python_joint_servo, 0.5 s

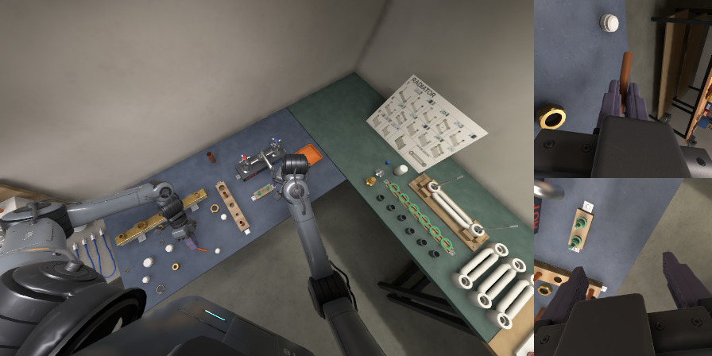R joints 19 -9 -37 84 17 -106 22, 462 33 232, 0 0 -100, 0 -100 0, 94. L joints 0 62 -47 92 -72 6 43, 113 319 97, -49 -50 -71, -62 -37 69, 11. Torso joints 636. Base. Head 22 69. Camera 212 21 943, 34 14 -93, 37 -93 0
right.servo_j([0.339, -0.164, -0.654, 1.470, 0.294, -1.848, 0.384])
right.gripper.move(0.094)
left.servo_j([0.001, 1.082, -0.826, 1.601, -1.263, 0.105, 0.747])
left.gripper.move(0.011)
torso.move(0.636)
base.move(0.000, 0.000, 0.000)
head.move(0.382, 1.199)

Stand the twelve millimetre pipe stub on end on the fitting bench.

right.servo_j([0.339, -0.164, -0.653, 1.471, 0.294, -1.849, 0.383])
left.servo_j([0.284, 1.006, -1.057, 1.543, -1.265, 0.146, 1.922])
left.gripper.move(0.000)
head.move(0.384, 1.199)
